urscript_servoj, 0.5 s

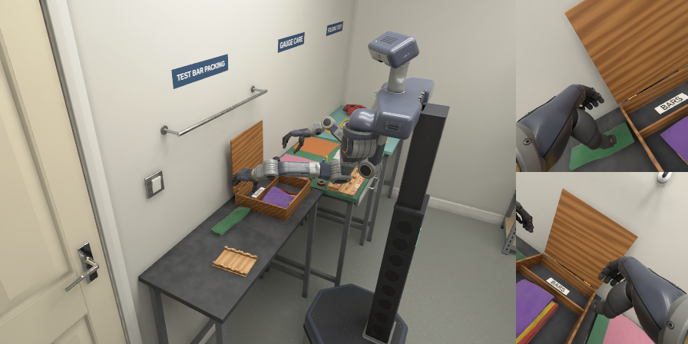R joints 17 10 -3 108 33 -67 -23, 526 -191 1038, 32 25 -91, 91 20 37, 44, tips 15 17 124, 21 77 126, 4 76 125, -13 77 122, -28 79 109. L joints -54 42 87 90 2 -58 -45, 587 149 966, 25 -21 -94, -96 3 -26, 70, tips 15 -5 124, 21 -89 125, 4 -90 125, -13 -90 122, -27 -89 109. Torso joints 707. Base. Camera -184 1377 1831, 44 -76 -48, -86 -50 1
servoj([0.2897, 0.1703, -0.0518, 1.8781, 0.5840, -1.1687, -0.4000]) # right
rq_move(137) # right
set_thumb([0.015, 0.017, 0.124]) # right
set_index([0.021, 0.077, 0.126]) # right
set_middle([0.004, 0.076, 0.125]) # right
set_ring([-0.013, 0.077, 0.122]) # right
set_little([-0.028, 0.079, 0.109]) # right
servoj([-0.9412, 0.7332, 1.5105, 1.5638, 0.0322, -1.0155, -0.7862]) # left
rq_move(69) # left
set_thumb([0.015, -0.005, 0.124]) # left
set_index([0.021, -0.089, 0.125]) # left
set_middle([0.004, -0.090, 0.125]) # left
set_ring([-0.013, -0.090, 0.122]) # left
set_little([-0.027, -0.089, 0.109]) # left
set_torso([0.707])
set_base([0.000, 0.000, 0.0000])

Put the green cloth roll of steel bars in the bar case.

servoj([0.3973, 0.2552, 0.0033, 1.9394, 0.6206, -1.4055, -0.5432]) # right
rq_move(123) # right
set_thumb([0.015, 0.015, 0.124]) # right
set_index([0.021, 0.079, 0.126]) # right
set_middle([0.004, 0.078, 0.125]) # right
set_ring([-0.013, 0.079, 0.122]) # right
set_little([-0.028, 0.081, 0.109]) # right
servoj([-0.7804, 0.7642, 1.4183, 1.4511, -0.1555, -0.9885, -0.7818]) # left
rq_move(28) # left
set_thumb([0.015, 0.003, 0.124]) # left
set_index([0.021, -0.098, 0.126]) # left
set_middle([0.004, -0.097, 0.125]) # left
set_ring([-0.013, -0.097, 0.122]) # left
set_little([-0.028, -0.098, 0.106]) # left
set_base([0.000, 0.000, 0.0001])
